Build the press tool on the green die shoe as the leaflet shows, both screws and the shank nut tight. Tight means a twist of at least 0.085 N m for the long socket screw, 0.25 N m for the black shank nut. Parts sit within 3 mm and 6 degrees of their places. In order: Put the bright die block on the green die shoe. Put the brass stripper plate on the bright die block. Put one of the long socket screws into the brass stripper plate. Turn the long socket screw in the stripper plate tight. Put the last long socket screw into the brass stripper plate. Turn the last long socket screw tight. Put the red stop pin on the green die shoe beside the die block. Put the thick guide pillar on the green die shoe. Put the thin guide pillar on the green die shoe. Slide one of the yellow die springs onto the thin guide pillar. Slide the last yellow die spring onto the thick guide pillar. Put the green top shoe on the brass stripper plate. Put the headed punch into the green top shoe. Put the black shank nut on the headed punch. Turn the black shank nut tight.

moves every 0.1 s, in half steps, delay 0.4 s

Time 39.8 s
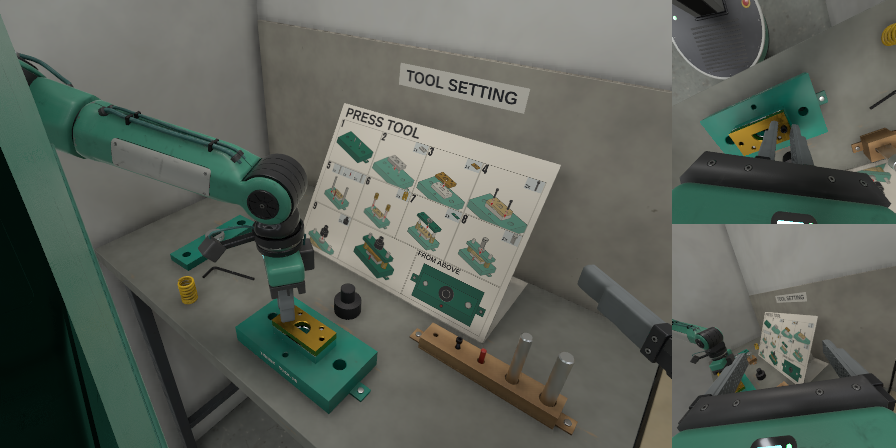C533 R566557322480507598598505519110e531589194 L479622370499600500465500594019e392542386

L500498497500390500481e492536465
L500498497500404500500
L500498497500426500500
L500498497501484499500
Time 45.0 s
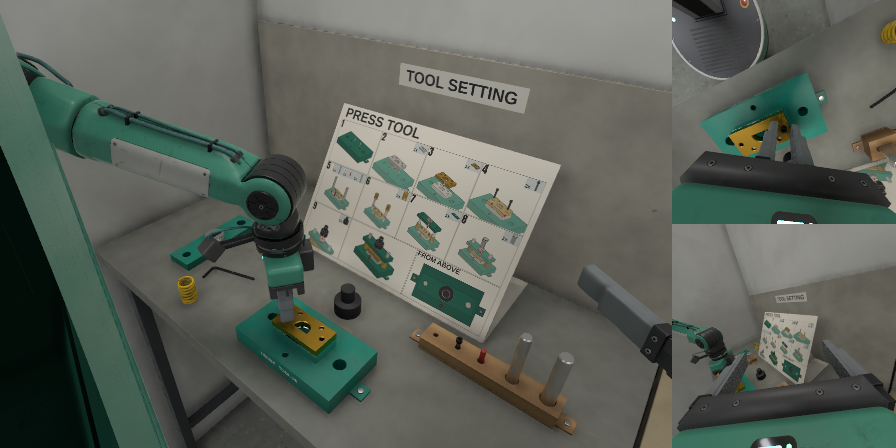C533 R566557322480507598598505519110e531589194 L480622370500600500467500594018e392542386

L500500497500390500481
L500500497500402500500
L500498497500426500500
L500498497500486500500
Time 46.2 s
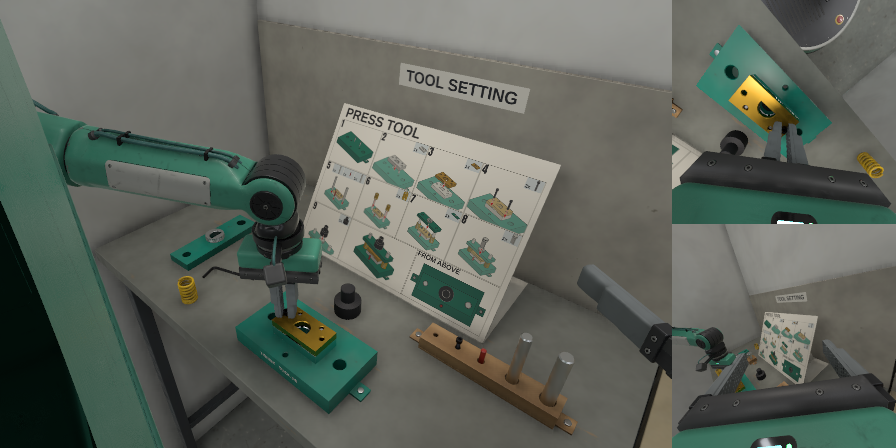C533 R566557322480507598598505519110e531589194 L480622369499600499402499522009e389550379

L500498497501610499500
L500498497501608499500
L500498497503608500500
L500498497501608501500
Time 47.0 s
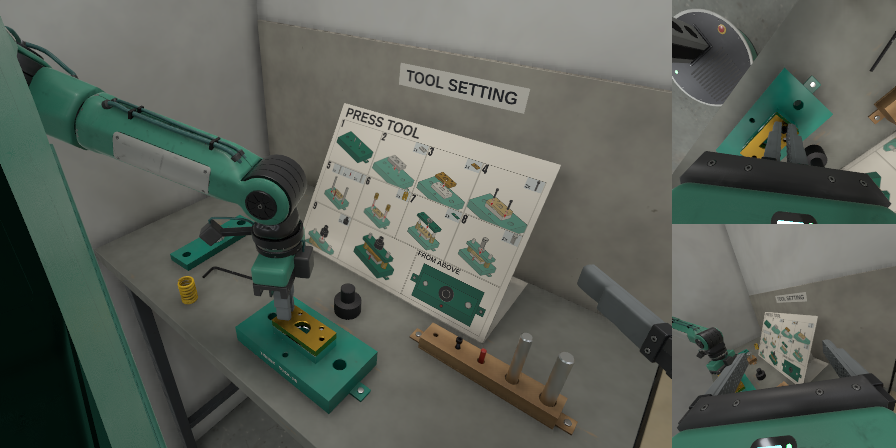C533 R566557322480507598598505519110e531589194 L479622370500600500528500596009e394538390

L501498496500610500500
L501498496500610500500
L501498496501610499500
L501498496501610499500
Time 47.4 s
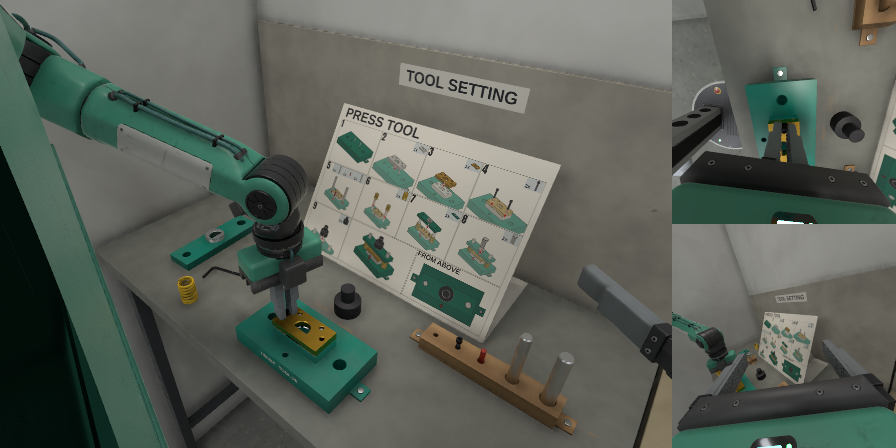C533 R566557322480507598598505519110e531589194 L479622370499600500589501546009e396534392

L501498496501608499500
L501498496500596500500
L501498496500578500500
L501498496500546500500
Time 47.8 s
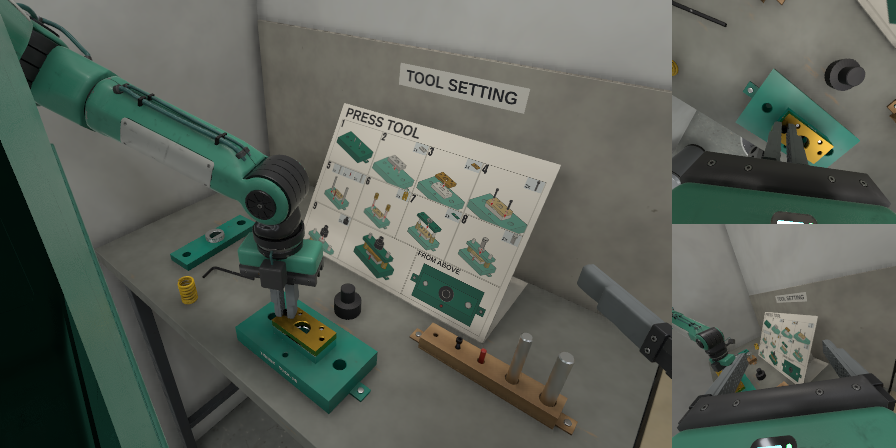C533 R566557322480507598598505519110e531589194 L479622370499600500594501467009e398531395

L501498496500516500500
hold
hold
L501498496500478500510
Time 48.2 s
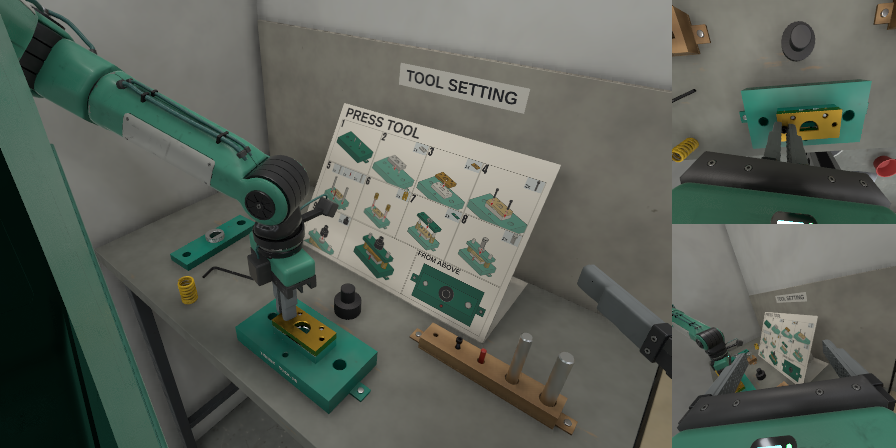C533 R566557322480507598598505519110e531589194 L480622370499600500556500417009e399529396

L501498496500452500500
L500498497500424500500
L499498499500400500500
L497498500500390500500
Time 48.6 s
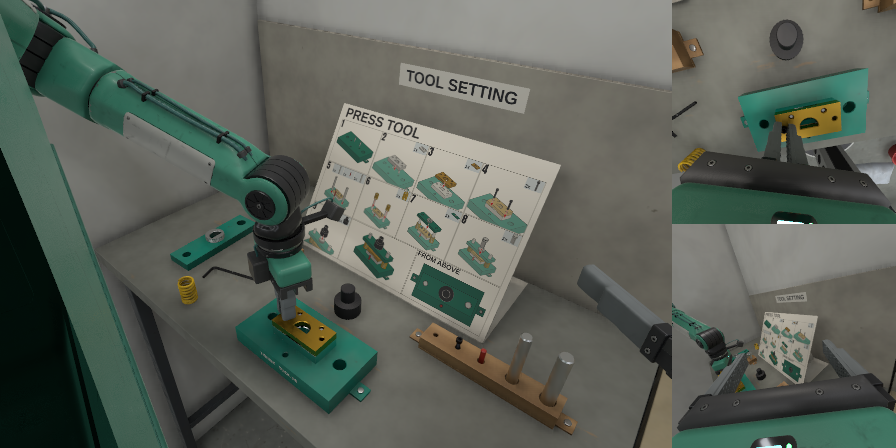C533 R566557322480507598598505519110e531589194 L480622370499600500544500410008e400529396

L497498500500388500500
L499498499500390500500
L500498497500388500500
L500498497500388500500
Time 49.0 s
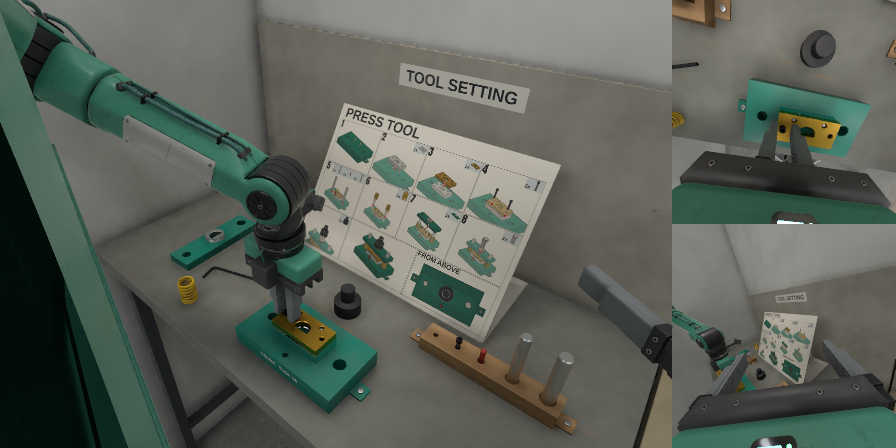C533 R566558322480507598598505519110e531589194 L480622369499600499583500444018e399531395

L498498496500388500500
L497498497500388500500
L500498497500388500500
L500498497500388500500
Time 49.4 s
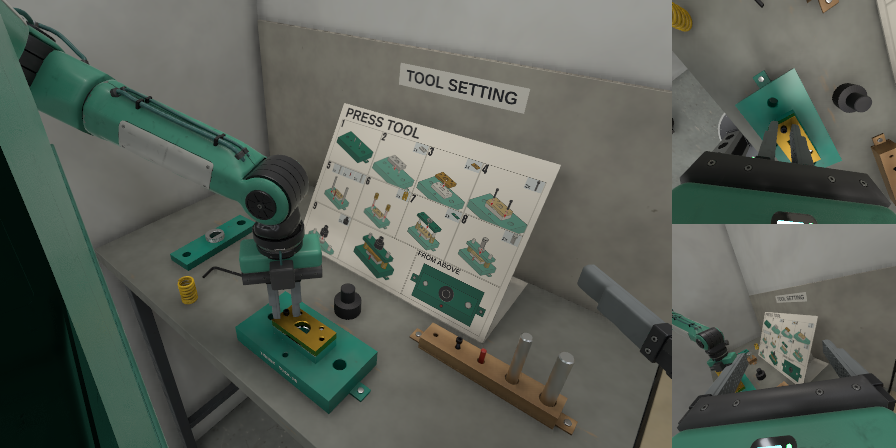C533 R566557322480507598598505519110e531589194 L480622370499600499597501524018e396534393

L500498497500390500500
L498498496500388500500e494518486
L498498496500388500500
L500498497500388500500
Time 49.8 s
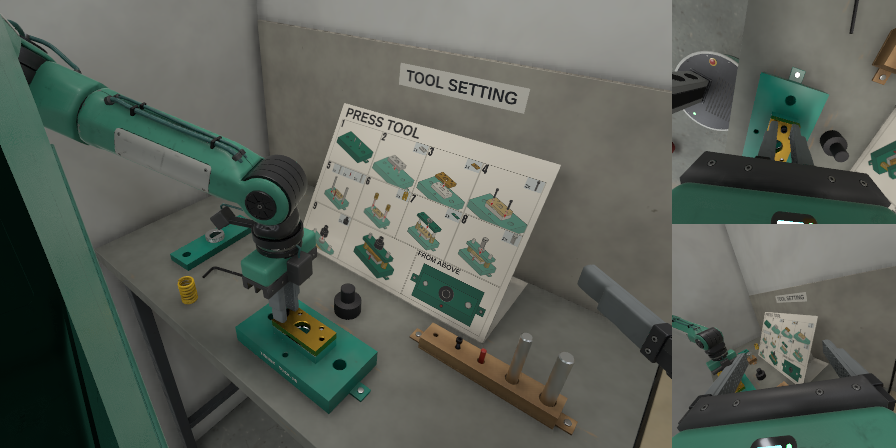C533 R566557322480507598598505519110e531589194 L479622370500600500547501588018e394537390

L500498497499388499500
L499498499500388500500
L500498497500388500500
L500498497500388500500
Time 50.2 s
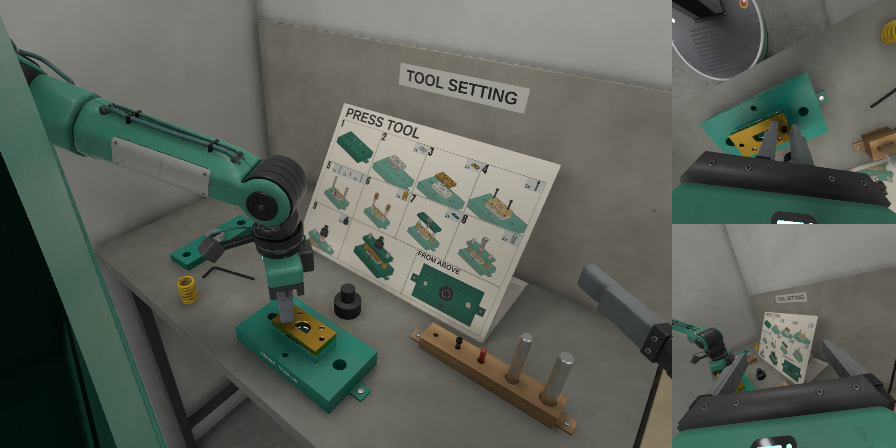C533 R566557322480507598598505519110e531589194 L479622369499600500467500594018e392541387

L500498497500392500481
L500498497500404500500
L500500497500426500500
L500500497500484500500
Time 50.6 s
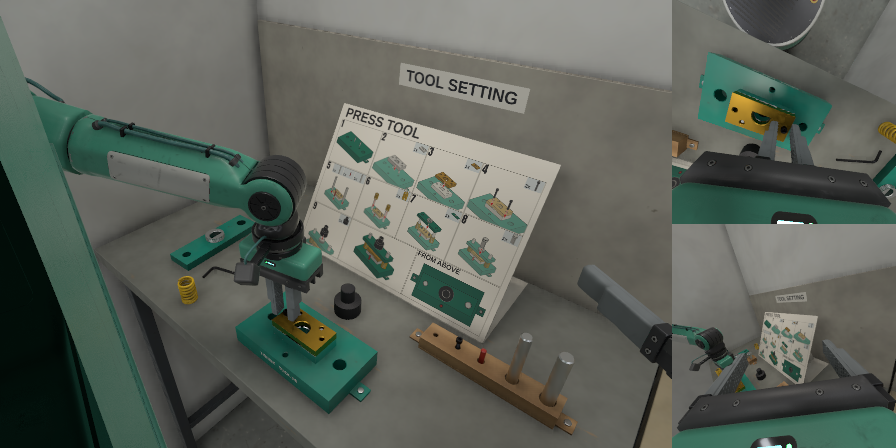C533 R566557322480507598598505519110e531589194 L479622369499600500412499548018e390547381

L500500497500546500500
L500500497500586500500
L500498497500604500500
L500500497500608500500
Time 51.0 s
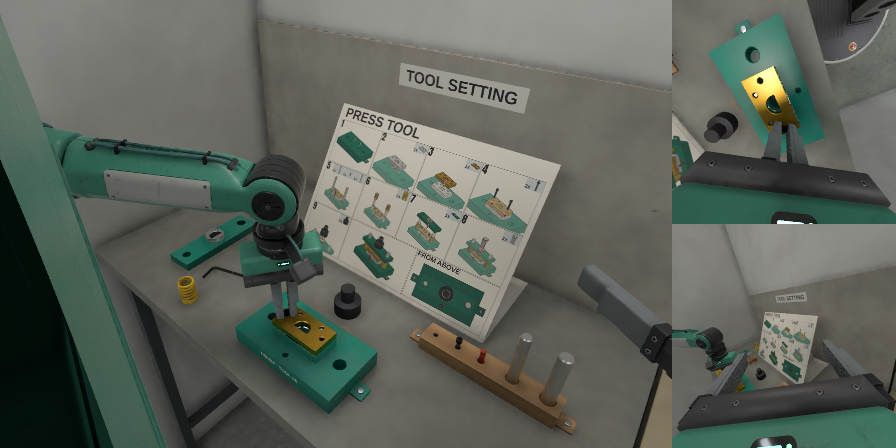C533 R566557322480507598598505519110e531589194 L480622369499600500405499470009e388555373

L500500497501610499500
L500498497501610499500
L500498497500608500500
L500498497500608500500
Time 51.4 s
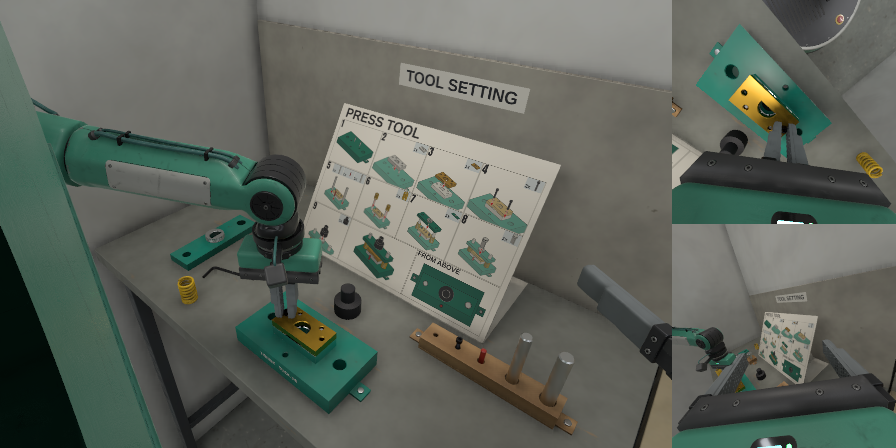C533 R566557322480507598598505519110e531589194 L480622369499600500402499522009e390549379

L500498497500610500500
L500498497501610499500
L500498497501608499500
L500498497503608500500
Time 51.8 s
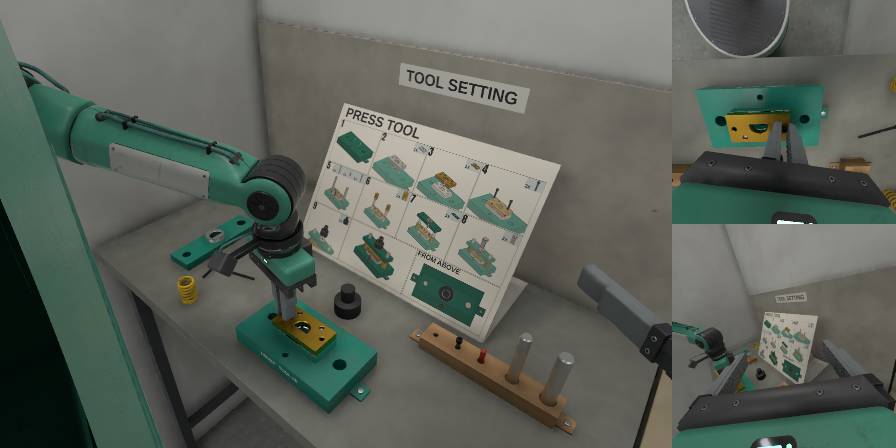C533 R566558322480507598598505519110e531589194 L479622370499600500449500586009e392542386

L500498497501610501500
L500498497500610500500
L501498496500608500500
L501498496501608499500
